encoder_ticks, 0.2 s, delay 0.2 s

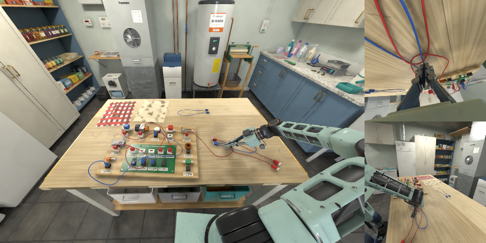R joints 71 66 52 94 -11 54 -106, 492 -124 31, 12 66 -75, -98 18 0, 1. Torso joints 412. Base. Camera 3 140 674, 73 5 -68, 6 -100 0
2855,2801,2642,3121,1923,2660,843,1,412,0,0,2048

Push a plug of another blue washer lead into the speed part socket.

2814,2822,2645,3053,1888,2769,779,0,412,0,0,2048
